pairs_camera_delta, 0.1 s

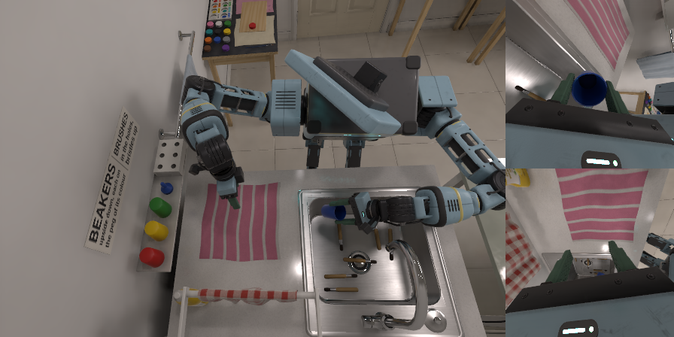R -53 80 861, 20 58 79, -9 -79 60, 67. L 285 150 965, -68 16 72, -33 -94 -11, 54. Base. Camera 1975, -11 -44 -89

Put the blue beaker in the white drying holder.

R: position x=+30 y=+3 z=+3 rotation rx=+0.0 ry=+8.3 rz=-3.0 | L: position x=-7 y=-6 z=-13 rotation rx=+4.4 ry=-7.1 rz=-2.6 grip=-3
